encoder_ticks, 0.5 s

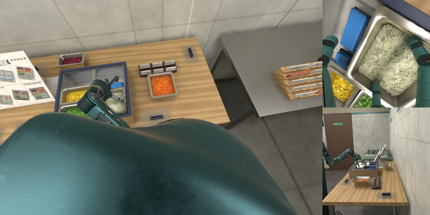R joints -80 16 105 -36 -74 -144, 257 448 130, 25 19 -95, -74 -60 -31, 136, tips 0 -84 153, 62 36 157, -62 36 156. Torso joints 710. Base. Camera 82 30 782, 35 20 -91, 49 -87 0
1143,2224,3243,1643,1211,405,136,0,-84,153,62,36,157,-62,36,156,710,0,0,2048

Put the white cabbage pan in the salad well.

1145,2218,3238,1644,1220,411,148,0,-84,153,106,61,126,-107,61,126,710,0,0,2048
